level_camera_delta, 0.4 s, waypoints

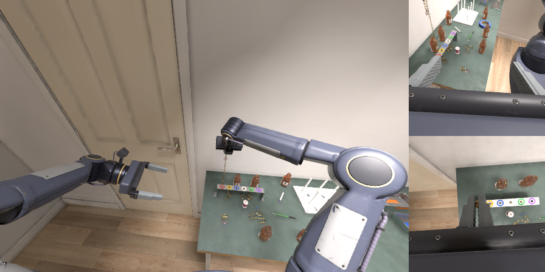R 111 450 513, 4 87 49, 100 0 -9, 4. L -155 421 309, 91 40 6, 10 -7 -99, 110. Base. Camera 1609, 0 57 82, 100 0 0

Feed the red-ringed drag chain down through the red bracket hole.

R500500500500500500496 L500500500 B500500500
